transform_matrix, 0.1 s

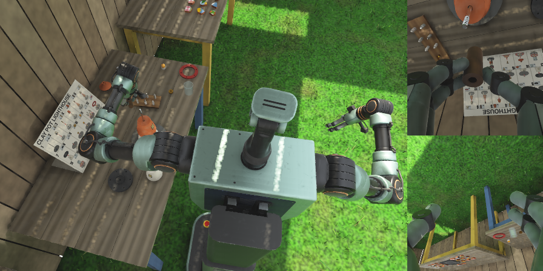R 515 -422 353, 28 28 -92, -70 71 1, 84, tips 0 -51 145, 12 50 147, -12 49 146. L 458 545 391, 12 25 -96, -94 34 -3, 14, tips 0 15 145, 12 -15 146, -12 -15 146. Base. Camera -274 84 1444, 49 7 -87, 15 -99 0
right matrix: -0.655 -0.704 0.275 0.515 -0.645 0.710 0.281 -0.422 -0.394 0.007 -0.919 0.353; gripper: 0.084; thumb: 0.000 -0.051 0.145; index: 0.012 0.050 0.147; middle: -0.012 0.049 0.146
left matrix: -0.321 -0.940 0.118 0.458 -0.907 0.341 0.247 0.545 -0.272 -0.028 -0.962 0.391; gripper: 0.014; thumb: 0.000 0.015 0.145; index: 0.012 -0.015 0.146; middle: -0.012 -0.015 0.146
base: 0.000 0.000 0.000

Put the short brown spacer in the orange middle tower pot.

right matrix: -0.655 -0.704 0.275 0.515 -0.645 0.710 0.283 -0.422 -0.394 0.008 -0.919 0.353; thumb: 0.000 -0.052 0.145; index: 0.012 0.050 0.146; middle: -0.012 0.050 0.146
left matrix: -0.318 -0.941 0.114 0.463 -0.912 0.337 0.234 0.516 -0.258 -0.029 -0.966 0.400; gripper: 0.000; thumb: 0.000 0.007 0.141; index: 0.012 -0.008 0.144; middle: -0.012 -0.009 0.144
